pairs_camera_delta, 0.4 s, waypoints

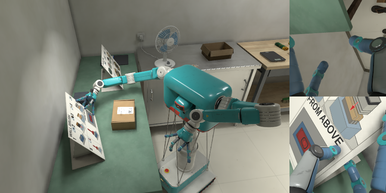R -425 82 1457, -33 79 -52, -81 5 59, 2, tips 0 -3 121, 85 0 118, 0 12 122, -88 0 116. L 159 273 1060, -48 83 28, 72 19 67, 51, tips 0 32 123, 93 0 111, 0 -32 124, -96 0 108. Base. Camera 1045, -2 -80 -60

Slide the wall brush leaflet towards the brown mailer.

R: position x=+37 y=-11 z=+12 rotation rx=+1.0 ry=+3.7 rz=+3.1 grip=-2 thumb thumb_x=+0 thumb_y=+4 thumb_z=-2 index index_x=+0 index_y=+0 index_z=+1 middle middle_x=+0 middle_y=-15 middle_z=-9 ring ring_x=+2 ring_y=+0 ring_z=+2 | L: position x=+0 y=+0 z=+0 grip=-1 thumb thumb_x=+0 thumb_y=+1 thumb_z=+0 index index_x=+3 index_y=+0 index_z=-3 middle middle_x=+0 middle_y=+0 middle_z=+0 ring ring_x=+0 ring_y=+0 ring_z=+0 | base forward=+0 left=+0 turn_left=+0.0
